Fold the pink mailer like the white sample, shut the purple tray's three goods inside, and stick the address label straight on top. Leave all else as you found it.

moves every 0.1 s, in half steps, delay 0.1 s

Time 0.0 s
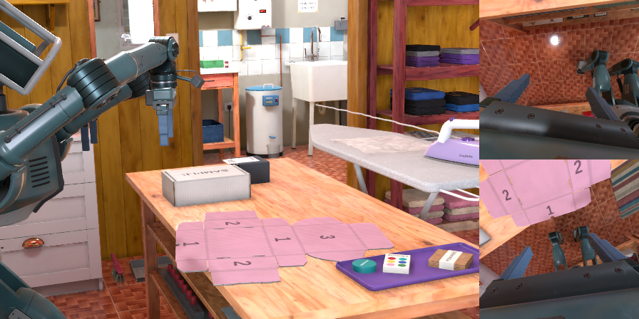C512 R453577673500600500500500400110e426535604 L383598783500600501500501400110e430543723

hold
B504503502
B515510508
B529519516
B537524520
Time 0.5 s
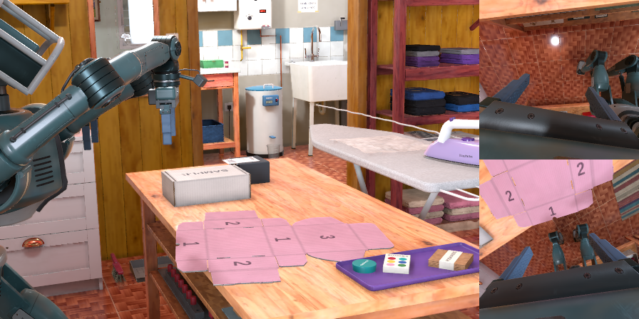C512 R456576677500600500501500400110e428535606 L385598786500600501502501400110e432542726

B536524520
B527518515
B513509508
hold
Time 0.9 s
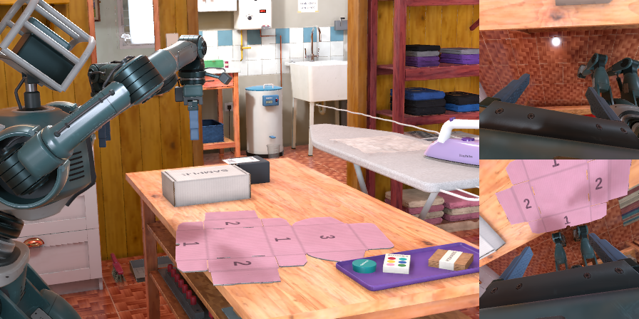C512 R469577692500600500506500400110e445535620 L392599797500600501507501400110e442543740

hold
hold
hold
hold
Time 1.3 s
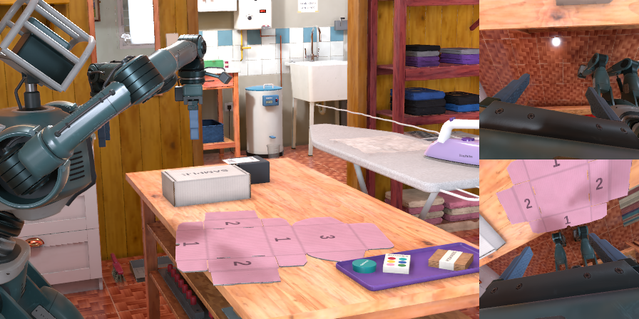C512 R469577692500600500506500400110e446535621 L392598797500600501507501400110e443543740

hold
R516508485502502497500 L543500489500498500460
R531516468502502494500 L587500480503496500460
R541520458503502492500 L611498475503498500460
R540520460503502492500 L608498475503498500460
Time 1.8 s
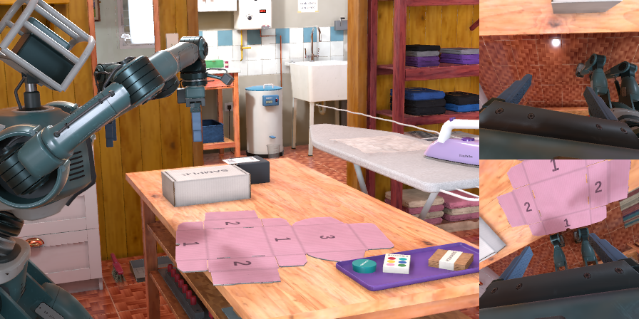C512 R472578689502600501506501400110e447536618 L401598795500600502508502400097e445546733

R537518463503504492500 L607500477501496498460
R539518461503504492500 L608500475501496498460
R539518461503504492500 L609498476501496498500
R539518461503502492500 L607498477503496500500
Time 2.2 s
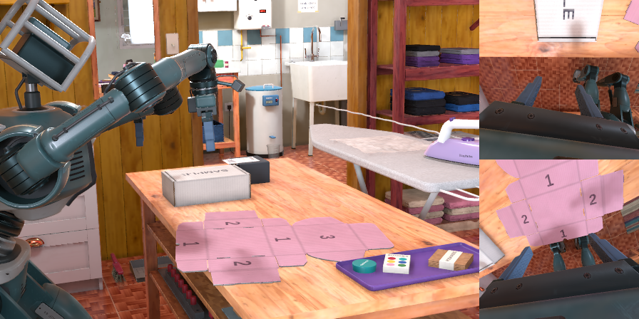C512 R480582681508600503503503400110e448538610 L424598790500600504510504401061e448556717

R540518463503502492500 L607498477503496500500e502542464
R539520461502504494500 L608498478502496497500e510566483
R539520461503504492500 L608498478502496497500e512572497
R539518461503504492500 L608500478e508558499
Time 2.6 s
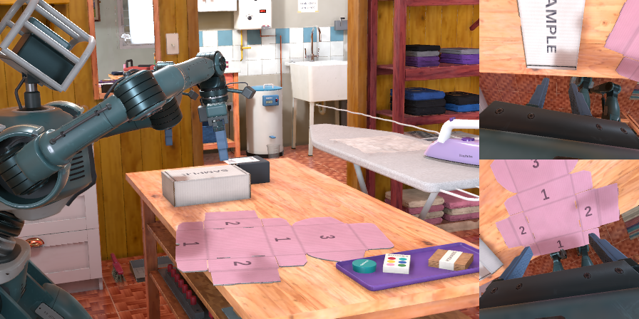C512 R489586673513599505501505400110e449541603 L446598785500600506513505401039e448565710

R539518461503502492500 L609498476501498498500e505532504
R539518461503502492500 L608498478503496500500e502514501
R539518461502504491500 L608498478504496498500e500500503
R539518461503504492500 L608498478502496497500
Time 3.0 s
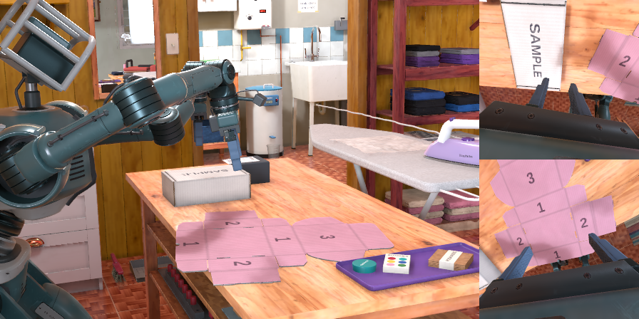C512 R497590665519598507500508400110e449544596 L469598780500600507516507401039e450574710

R539518461503504492500 L610496479502496497500
R540518463503504492500e497510478 L609496481
R539518461503502492500 L610498479502496497500
R537516463503502492500 L607498480502496497500
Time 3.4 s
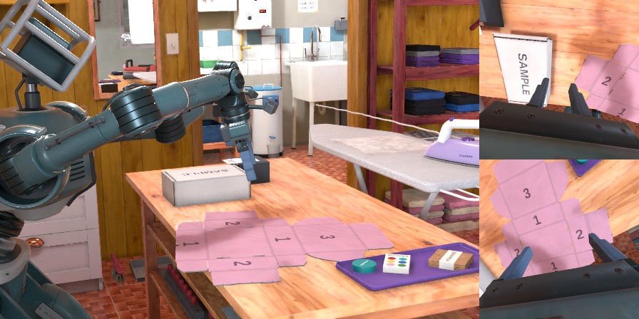C512 R505594657524597509497510401110e448547591 L492597774500600509518508402039e450572714

R532514467502502494500 L593496485
R526512475502502494500 L577496490502498497500
R524512478 L569496491
R516508485501502496500 L548496493501498498500
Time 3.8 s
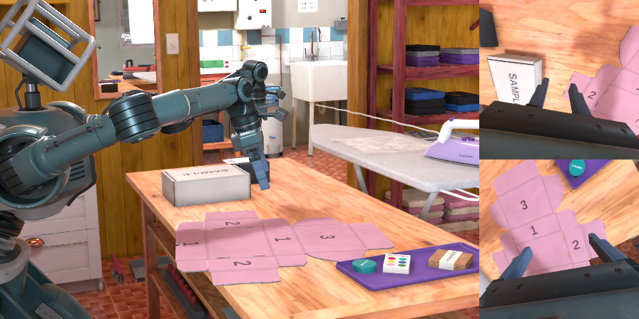C512 R512597650529595510496512401110e448550587 L511597770500599510520510403039e452568726

R508504493
L505496504
hold
hold
